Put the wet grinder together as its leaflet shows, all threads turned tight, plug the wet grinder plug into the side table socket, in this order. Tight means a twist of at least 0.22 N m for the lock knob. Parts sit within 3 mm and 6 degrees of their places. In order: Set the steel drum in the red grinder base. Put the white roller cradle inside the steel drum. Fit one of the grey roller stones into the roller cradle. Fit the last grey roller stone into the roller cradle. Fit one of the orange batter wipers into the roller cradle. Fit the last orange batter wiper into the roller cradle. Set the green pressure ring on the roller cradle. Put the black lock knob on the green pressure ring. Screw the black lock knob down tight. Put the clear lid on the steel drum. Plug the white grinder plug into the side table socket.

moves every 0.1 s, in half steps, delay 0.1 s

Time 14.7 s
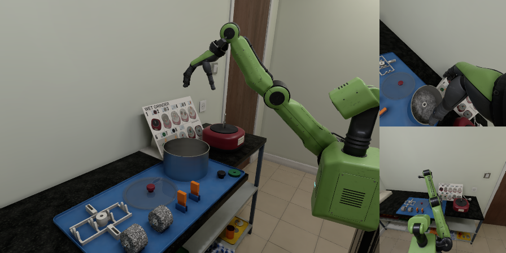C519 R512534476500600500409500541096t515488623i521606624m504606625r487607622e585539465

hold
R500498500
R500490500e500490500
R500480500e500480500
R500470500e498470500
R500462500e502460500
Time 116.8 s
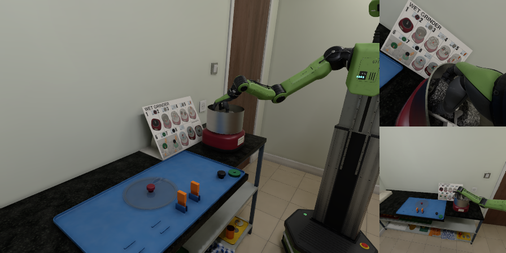C519 R548591567501600501422500562064t516506625i524585625m506585626r490544556e632560585

R502506498500500500500
R502506498
R500506500
R500508500500500500500
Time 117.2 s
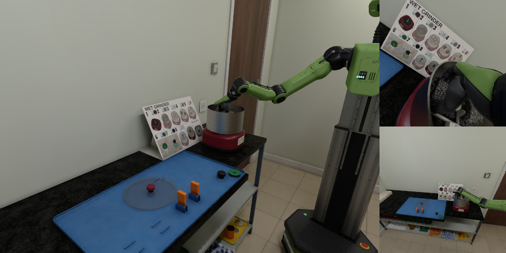C519 R548593566502600501422501562064t515506625i524585625m506585626r490544556e632560584

R502510500
R502506500
hold
hold
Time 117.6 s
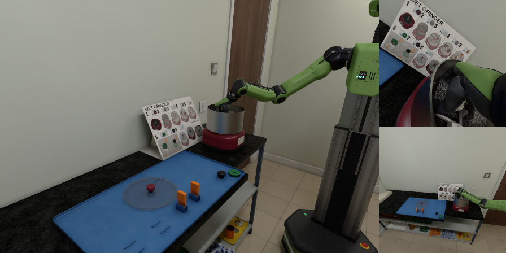C519 R548596567502600501422501562064t515506625i524585625m506585626r490544556e633561584

hold
R502498498t502527497i499486499m499487498
Rt501500500i500499500m500499500
R502490498t500499500i500501500m500501500
R502480498t500498500i500503500m500502500
R502476498t500497500i500504500m500504500
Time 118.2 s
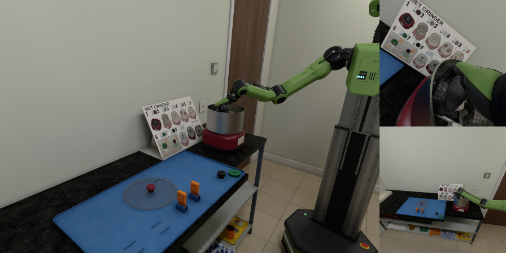C519 R548595567502600501421501562067t515504625i524586625m506586626r490544556e633561584

R502474500t500504500i499496500m500495500r500497510
R500446500502500502500t500511500i499488500m500488499
R500414498502498504500r500498508
R501406490502492504500t500510500i500488500m500488500
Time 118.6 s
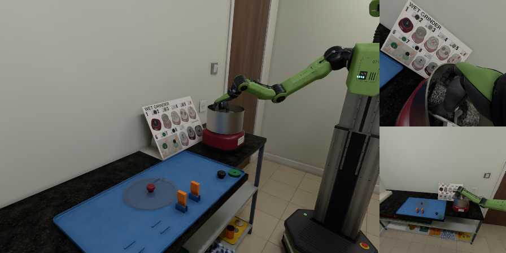C519 R548588566501600501422500562060t515507625i524583626m506582626r490541564e631559584

R504418479502486502500t500510500i500495500m500495500
R502440468504478500500t500510500i500495500m500495500
R499462460506470499500t500508499i500494499m500495499
R501480456506466501500t502525492i499484496m499485495r500500497
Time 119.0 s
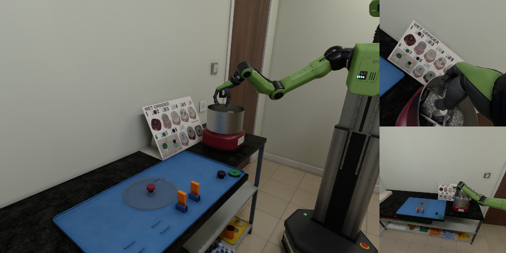C519 R549571562499600504416497554037t515520625i524573626m506572625r490540566e628554583

R501488456506466501500t500506498i500497499m500497499r500500499
R501498456508468501500t499495501i500504501m500504501r500500501
R501508456508468501500
R503520455508468499500
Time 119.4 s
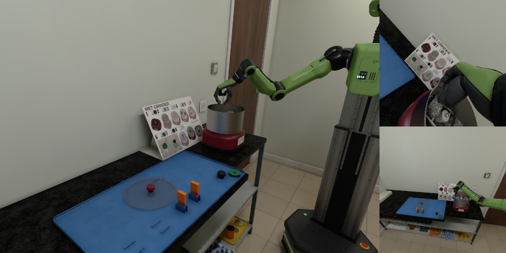C519 R548568555497600508407495535014t516534621i523564624m506564623r490540564e628555579

R501530456510468499500
R501540456510468499500
R503548457510468499500
R503558457510468499500
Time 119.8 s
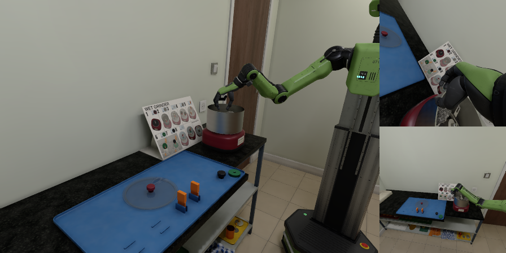C519 R548574545495599514401494509031t515524624i523569625m506570625r490540566e630559575

R501566460510468499500
R499572462510468499500
R496572464510470499500
R492572467512470499500
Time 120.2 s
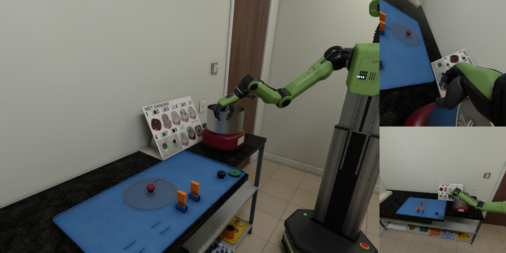C519 R548587537493598521401496485031t515524624i523569625m506570625r490540566e634564571

R488566471512472499500
R492540483508482499500
R497514492
hold
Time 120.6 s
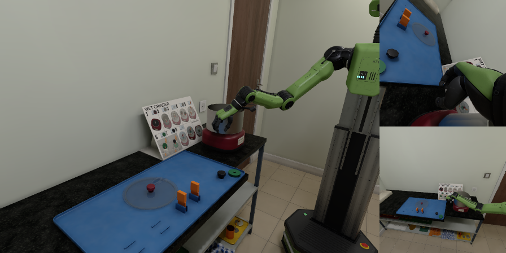C519 R546600532490596526406499467031t515524624i523569625m506570625r490540566e636565566

hold
B501500501
R500500500 B508500506
B522500515
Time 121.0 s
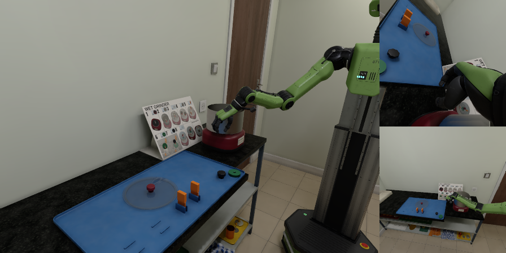C519 R546600532490596526406499466031t515524624i523569625m506570625r490540566e636565566

B538501525
R493506491 B550501533
B557502538
R499502494 B559502539
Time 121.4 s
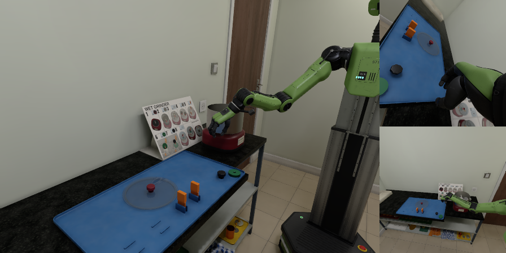C519 R538600511488596525408498461031t515524624i523569625m506570625r490540566e625565550

B554502536
R504496503500500502500 B545501529
B532501521
B516500511
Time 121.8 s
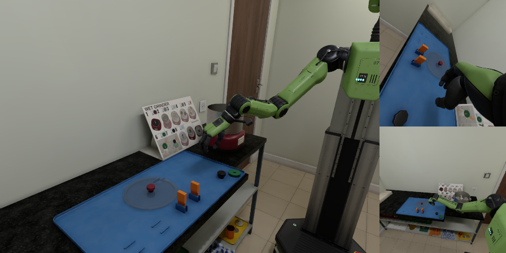C519 R528600476486596524412499452031t515524624i523569625m506570625r490540566e610565522

R503496506 B511500508
B519500515
B536501529
B548502540
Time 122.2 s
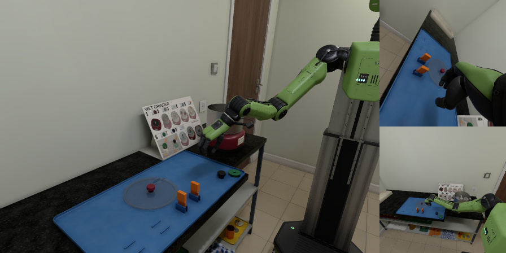C519 R525599463484596523415498448031t515524624i523569625m506570625r490540566e605565513

R494510483 B555502544
B553502542
R504494503500500500500 B545502536
B532501526
